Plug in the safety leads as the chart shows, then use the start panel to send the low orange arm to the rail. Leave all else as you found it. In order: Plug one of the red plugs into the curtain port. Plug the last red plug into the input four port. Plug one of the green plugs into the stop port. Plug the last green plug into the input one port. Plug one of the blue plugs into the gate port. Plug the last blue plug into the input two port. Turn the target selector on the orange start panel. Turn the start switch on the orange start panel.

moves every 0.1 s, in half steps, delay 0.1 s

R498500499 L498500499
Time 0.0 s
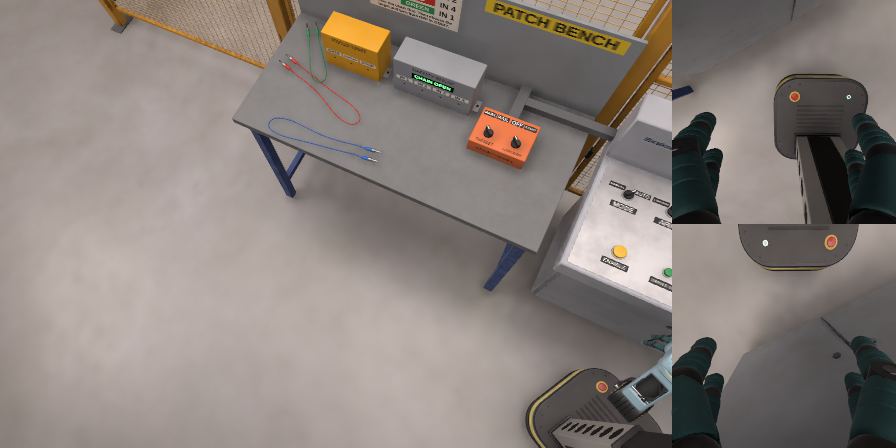C570 R786977253500600500443500582112t519434631i519566631m481566631r481434631e782912177 L730978282500600500557500418112t519566631i519434631m481434631r481566631e665907245

Le495502509
Le487504521
hold
hold
hold
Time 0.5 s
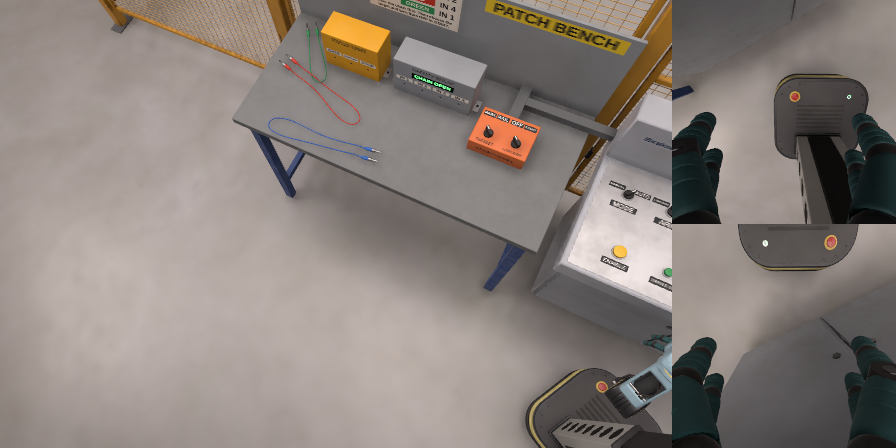C570 R786977253500600500443500582112t519434631i519566631m481566631r481434631e782912177 L730978282500600500557500418112t519566631i519434631m481434631r481566631e664907248

hold
B498502501
B493508504
R498498499 B485517507
B477525511
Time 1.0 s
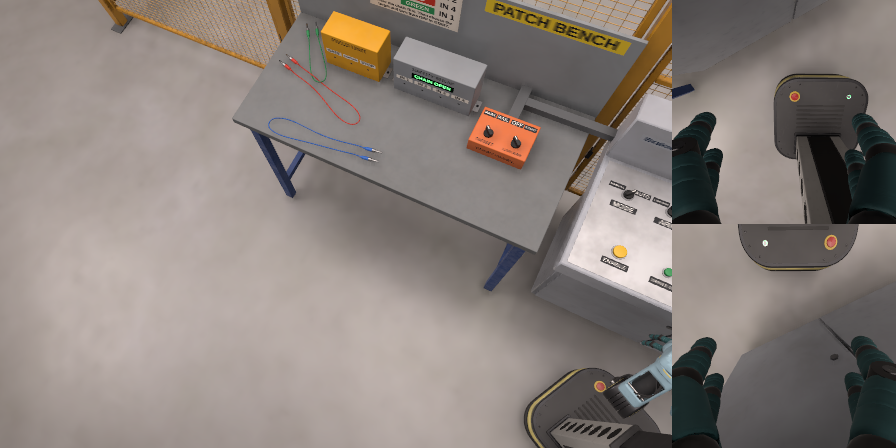C570 R784978254499600500442500582112t519434631i519566631m481566631r481434631e781912178 L728978283499600500558500418112t519566631i519434631m481434631r481566631e662907248

B471532514
B465538517
B460543519
B457546520
B456548521
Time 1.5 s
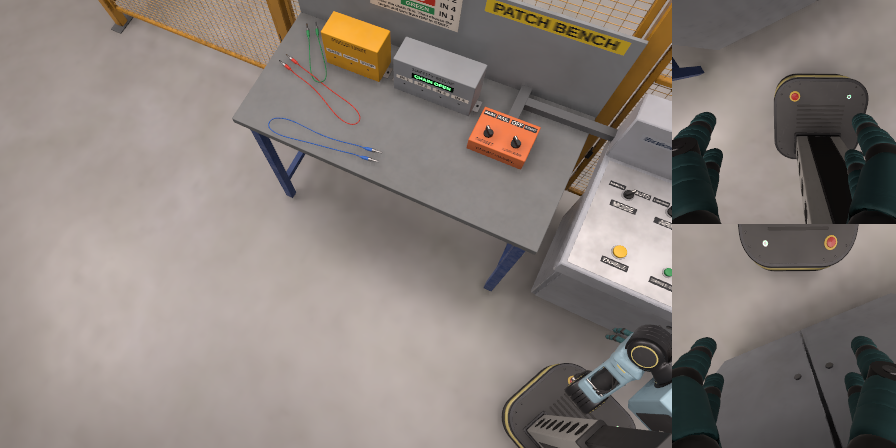C570 R754977264500600500437500578112t519434631i519566631m481566631r481434631e759912187 L696978290500600500563500422112t519566631i519434631m481434631r481566631e636907250

B456549521
B456548521
B458545520
B462541519
B467536516
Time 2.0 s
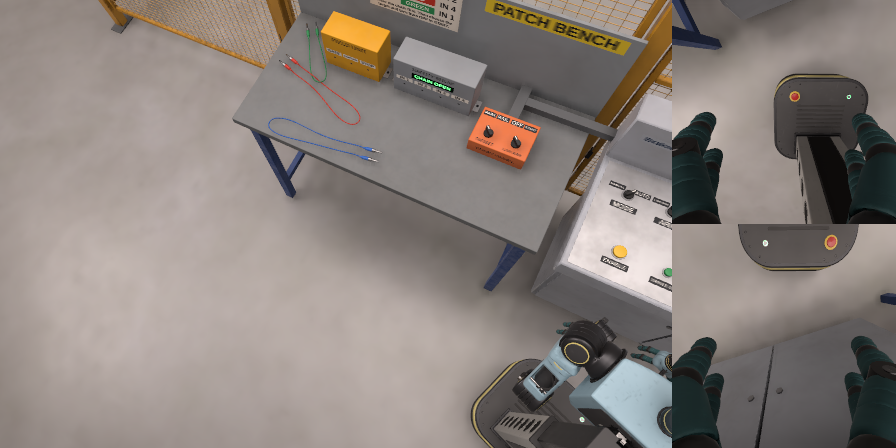C570 R716977274500600499432501573112t519434631i519566631m481566631r481434631e726912198 L656978296500600500569500427112t519566631i519434631m481434631r481566631e599907252

B473530513
B480523510
B487515506
B494507503
B498504502
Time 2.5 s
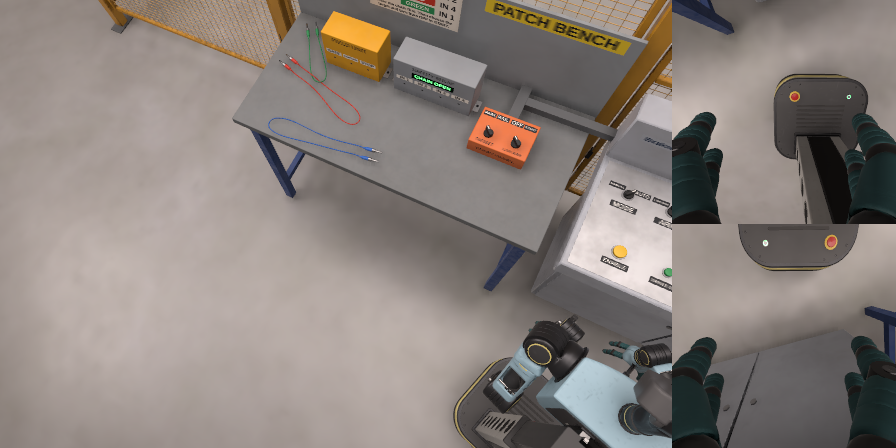C570 R696977278500600500429501570112t519434631i519566631m481566631r481434631e708912203 L636978297500600500571500430112t519566631i519434631m481434631r481566631e578907251

B500508503
B499516505
L495500503 B498523508
B497530510
B497536512
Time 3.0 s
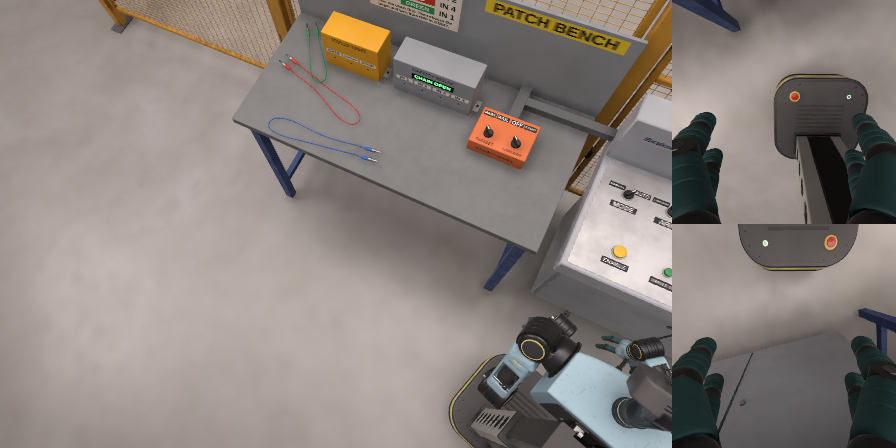C570 R690977285500600500427500569112t519434631i519566631m481566631r481434631e703912209 L629978302500600500573500431112t519566631i519434631m481434631r481566631e572907254

B496542515
B495547517
B495552518
B495556520
B494561521
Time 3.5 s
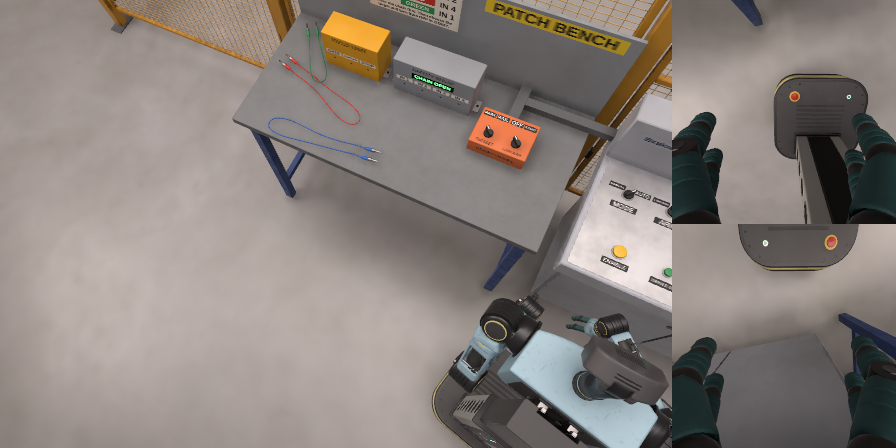C570 R667977304500600500423500564112t519434631i519566631m481566631r481434631e685912228 L605978318500600500577500436112t519566631i519434631m481434631r481566631e552907266

B494564522
B493567523
B493568524
B493570524
B493570525
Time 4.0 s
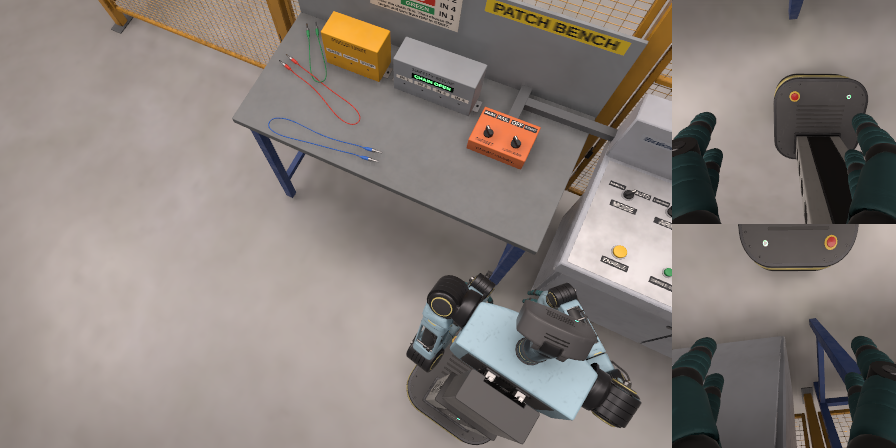C570 R631977329500600500418500557112t519434631i519566631m481566631r481434631e657912254 L568978337500600500582500443112t519566631i519434631m481434631r481566631e521907281

B493570525
B493569524
B493568523
B493566523
B494563522
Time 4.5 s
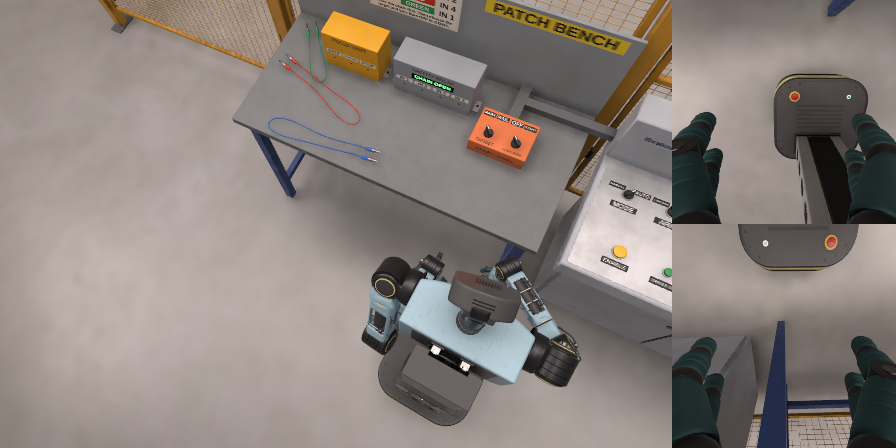C570 R591977352500600500413500550112t519434631i519566631m481566631r481434631e624912280 L528978355500600500587500450112t519566631i519434631m481434631r481566631e486907294

B494559521
B495555519
B495550518
B496545516
B496539514
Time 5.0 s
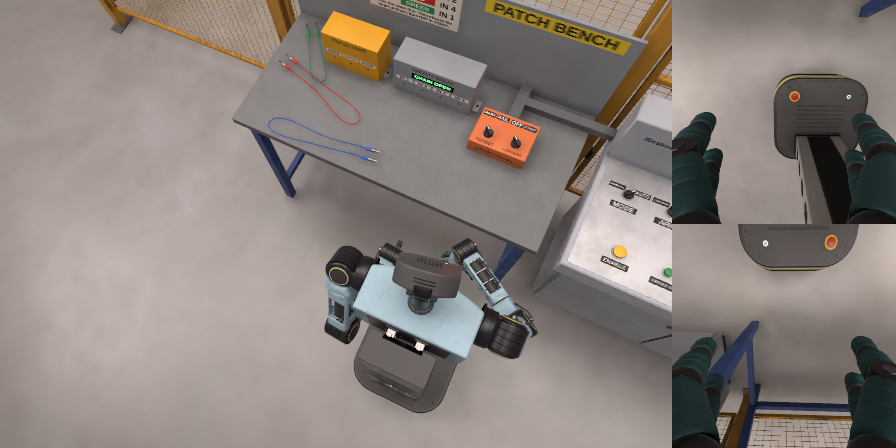C570 R558977368500600499410501543112t519434631i519566631m481566631r481434631e595912299 L495978366500600500590500457112t519566631i519434631m481434631r481566631e457907302

B497533511
B498527509
B498521507
B499514505
hold
